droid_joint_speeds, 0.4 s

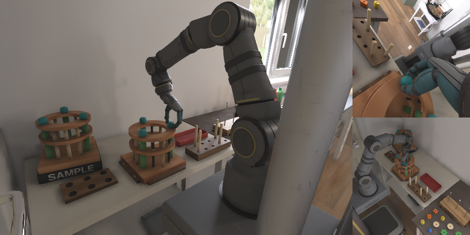R joints 11 21 13 97 -9 87 172, 415 -25 171, 20 5 -98, -95 -22 -21, 23, tips 12 21 105, 20 56 106, 5 57 106. Torso joints 537. Base. Camera -122 392 442, 73 -60 -34, -62 -78 3

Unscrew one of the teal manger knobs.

[-0.04, -0.22, 0.13, 0.30, -0.50, -0.29, -1.08, 0.92, 0.002, 0.027, -0.008, -0.001, -0.007, -0.003, 0.000, -0.007, -0.004, 0.000, 0.000, 0.000, 0.000]
